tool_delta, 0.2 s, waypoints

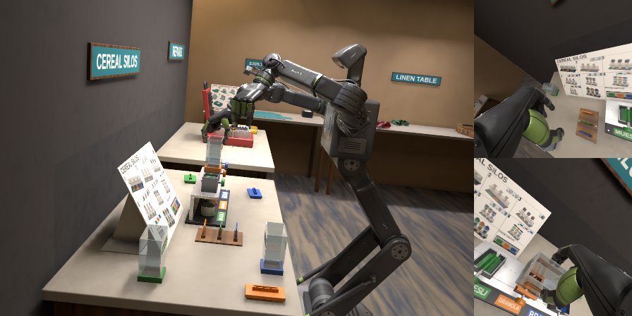R -53 324 1701, 0 100 1, -100 0 5, 53, tips 15 13 124, 24 81 125, 6 81 125, -10 42 57, -22 41 51. L 37 204 1429, 0 100 1, 73 -1 68, 25, tips 15 -19 124, 15 -75 125, 6 -43 74, -10 -40 66, -21 -39 59. Base. Camera 605, 2 22 97, 99 -10 0

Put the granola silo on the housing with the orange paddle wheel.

R500500501500500500485t501518497i499491499m500491498r500500500l500500500 L500500500500500500527t500519501i504480501m499486533r500500500l500500499 B500500500
